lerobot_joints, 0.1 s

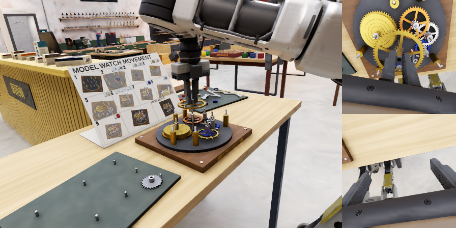R joints 122 69 -105 123 -72 96 -126, 345 -274 210, 0 0 -100, 0 -100 0, 110. L joints 109 21 -110 87 -71 78 38, 474 71 144, 0 0 -100, -40 -92 0, 13. Torso joints 425. Base. Camera 33 614 363, 66 -66 -36, -72 -68 -7
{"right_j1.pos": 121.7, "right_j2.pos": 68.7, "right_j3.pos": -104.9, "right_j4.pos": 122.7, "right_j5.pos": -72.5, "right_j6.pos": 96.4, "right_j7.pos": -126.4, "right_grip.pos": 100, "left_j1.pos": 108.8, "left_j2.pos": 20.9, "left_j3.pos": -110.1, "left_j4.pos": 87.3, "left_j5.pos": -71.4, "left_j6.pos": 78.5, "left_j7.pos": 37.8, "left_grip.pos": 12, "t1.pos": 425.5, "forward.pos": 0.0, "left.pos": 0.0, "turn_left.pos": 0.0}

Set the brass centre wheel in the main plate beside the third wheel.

{"right_j1.pos": 121.7, "right_j2.pos": 68.7, "right_j3.pos": -104.8, "right_j4.pos": 122.7, "right_j5.pos": -72.5, "right_j6.pos": 96.4, "right_j7.pos": -126.4, "right_grip.pos": 100, "left_j1.pos": 108.5, "left_j2.pos": 20.6, "left_j3.pos": -110.1, "left_j4.pos": 87.3, "left_j5.pos": -71.7, "left_j6.pos": 78.0, "left_j7.pos": 38.0, "left_grip.pos": 0, "t1.pos": 425.6, "forward.pos": 0.0, "left.pos": 0.0, "turn_left.pos": 0.0}
